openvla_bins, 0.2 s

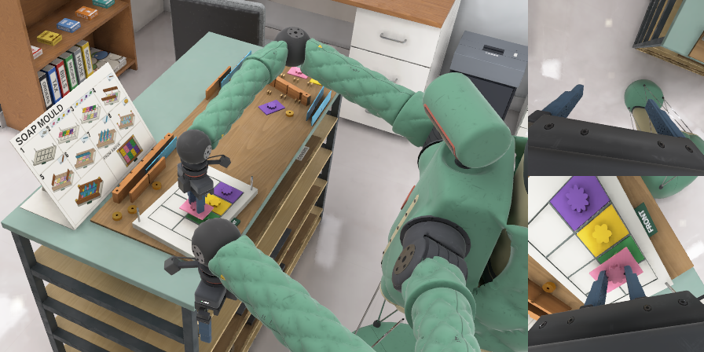R -186 77 1679, -4 73 69, 59 57 -57, 31. L -92 269 1209, -4 73 68, 32 -64 70, 110. Base. Camera 1289, 5 -73 -68

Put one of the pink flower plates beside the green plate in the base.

120 149 106 128 128 128 48 128 128 128 128 128 128 255 128 128 128
